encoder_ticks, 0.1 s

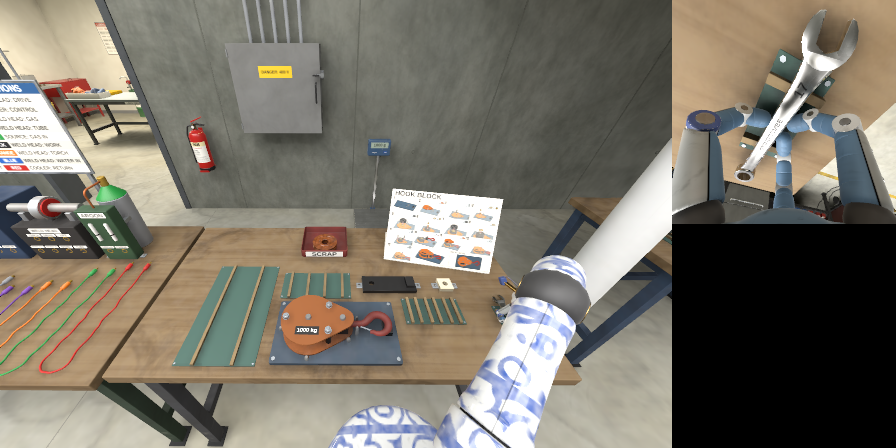R joints 43 62 -7 61 8 57 43, 479 -439 -3, 1 1 -100, -7 -100 -1, 19, tips 0 -25 133, 10 7 134, -14 8 133. Torso joints 577. Base. Camera 27 150 744, 80 0 -60, -1 -100 0
2539,2754,1968,2740,2142,2702,2538,19,0,-25,133,10,7,134,-14,8,133,577,0,0,2048

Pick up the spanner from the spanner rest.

2539,2754,1968,2740,2142,2701,2538,14,0,-24,133,4,3,133,-15,8,133,577,0,0,2048
